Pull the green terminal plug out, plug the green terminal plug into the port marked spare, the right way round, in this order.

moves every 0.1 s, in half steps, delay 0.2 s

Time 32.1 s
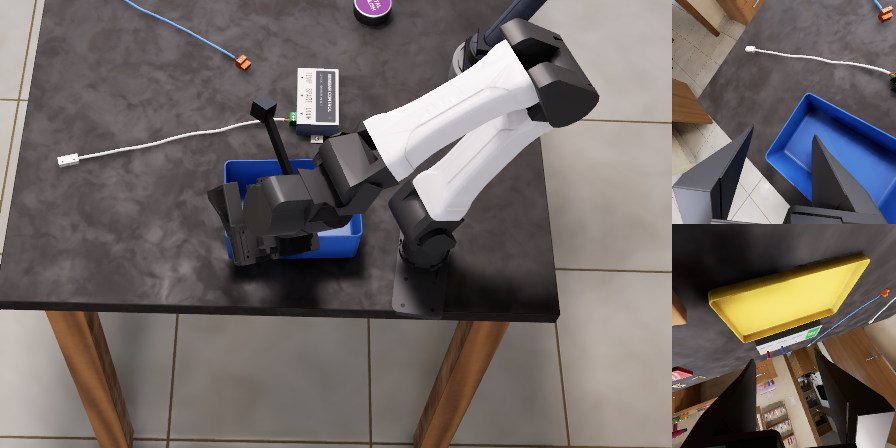C560 R503802597437571469517474405075 L483806434443578525579544542075

hold
L501496506498506499500
L503492512495514496500
L507484527490532490500
L512476548483550485500
L515468565476570482500
L525472578470584481500
L536484583468592477500
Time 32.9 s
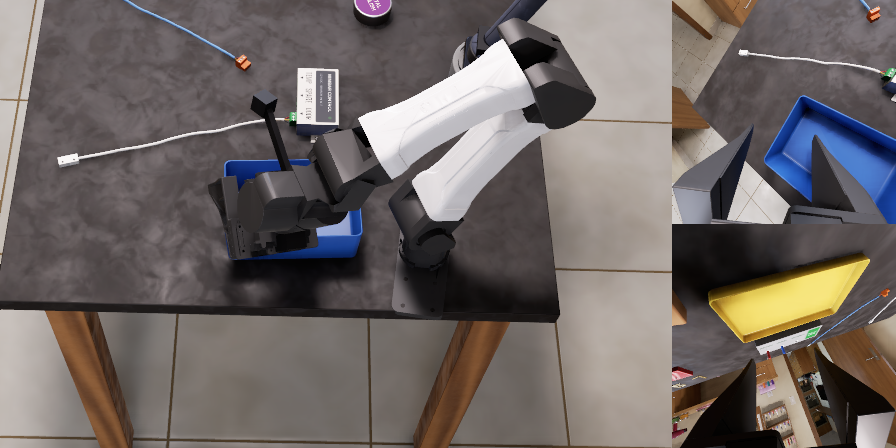C560 R503802597437571469517474405075 L483803440450581531586543527075

L543496583464596474493
L547508581464596474500
L547516578464598474487
L545522574466598478500
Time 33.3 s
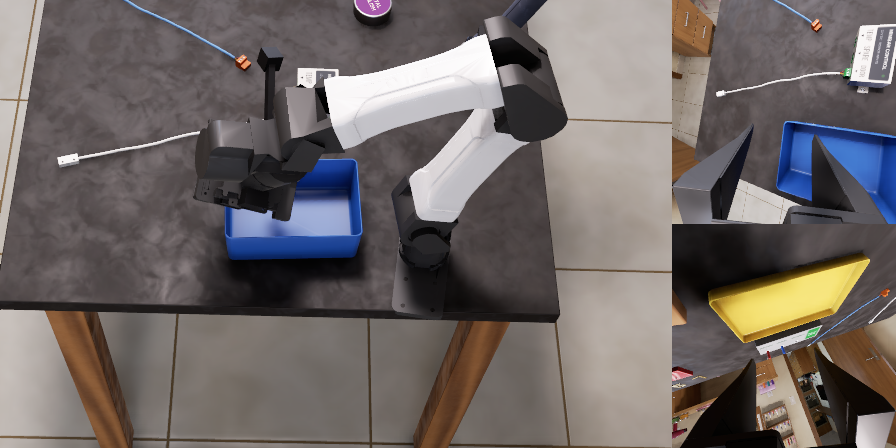C560 R503802597437571469517474405075 L484799453469588537592537487068

L542526568468600479493
L539532563468602482500
L535538557470602483494
L531544549473604483500
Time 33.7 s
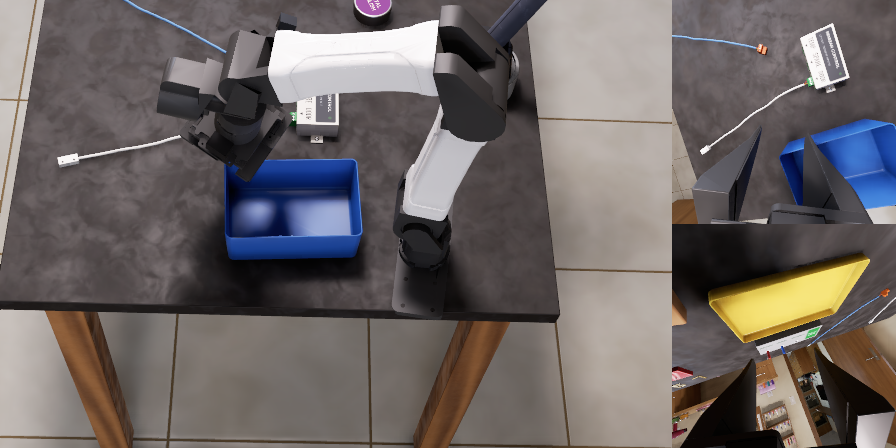C560 R503802597437571469517474405075 L489802466495594534578524443055

L528550540473604483493
L523552529476600482500
L520552517477594484500
L516544505481580486500
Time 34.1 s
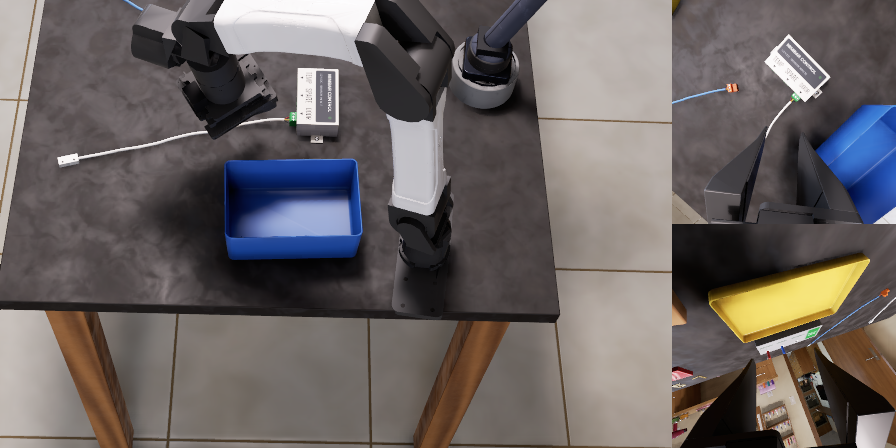C560 R503802597437571469517474405075 L492809478518597519540510409042

L514534495485564489500
L508522489489548492500
hold
hold
